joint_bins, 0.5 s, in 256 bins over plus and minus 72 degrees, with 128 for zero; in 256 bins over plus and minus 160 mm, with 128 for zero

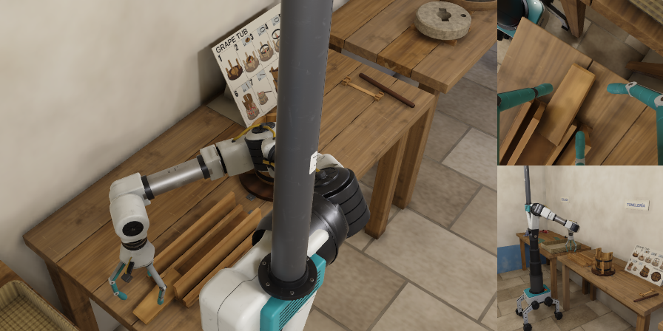R joints 59 34 -84 92 -117 80 -122, 460 -75 72, 0 0 -100, 100 2 0, 93, tips 0 -53 199, 46 27 199, -45 26 199. Torso joints 524. Base. Camera -342 459 1459, 46 -54 -71, -76 -65 0

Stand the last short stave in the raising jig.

122 124 125 118 124 119 125 136 128 128 128 128 128 128 128 128 128 128 128 128 128
